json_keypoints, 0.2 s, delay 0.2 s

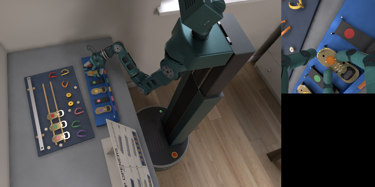R 435 -287 51, 43 2 -90, -90 -7 -43, 41, tips 0 -33 153, 23 13 149, -22 13 149. Base. Camera 419 488 1135, -19 -46 -87, -97 24 9
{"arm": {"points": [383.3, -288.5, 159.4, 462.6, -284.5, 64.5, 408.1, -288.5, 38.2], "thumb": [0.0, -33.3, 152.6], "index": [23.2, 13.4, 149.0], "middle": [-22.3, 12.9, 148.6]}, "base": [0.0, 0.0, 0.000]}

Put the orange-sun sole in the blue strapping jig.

{"arm": {"points": [383.1, -288.5, 159.7, 463.2, -284.5, 65.1, 406.9, -288.6, 38.0], "thumb": [0.0, -33.4, 152.6], "index": [23.9, 14.2, 150.9], "middle": [-24.7, 14.1, 151.2]}}
